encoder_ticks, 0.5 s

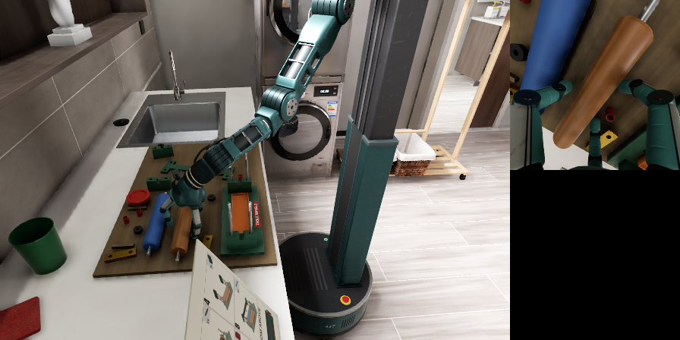R joints -45 40 41 -44 -50 -116, 544 358 35, 18 1 -98, -98 -2 -18, 79, tips 0 -48 152, 42 24 152, -42 24 153. Torso joints 835. Base. Camera 364 1038 672, -3 -83 -56, -100 5 -2
1536,2506,2514,1546,1484,724,79,0,-48,152,42,24,152,-42,24,153,835,0,0,2048

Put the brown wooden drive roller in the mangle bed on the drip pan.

1536,2504,2517,1546,1483,723,54,0,-33,152,32,18,152,-32,18,153,835,0,0,2048
